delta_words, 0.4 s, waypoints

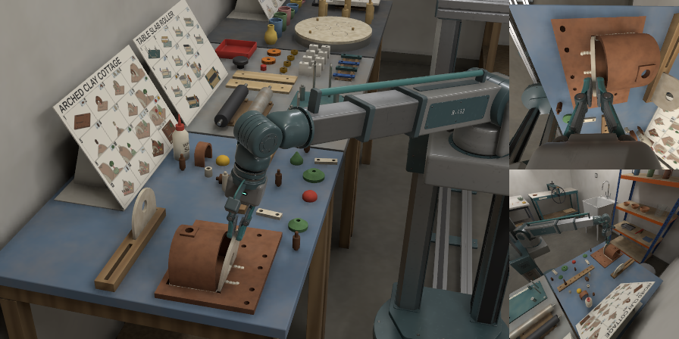R -39 817 1130, -19 98 1, -95 -19 24, 6. Base. Camera 942, 0 51 86, 100 0 0

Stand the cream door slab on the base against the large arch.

R left 18 away 1 tipnear 1 tipright 9 close 6 B500500500
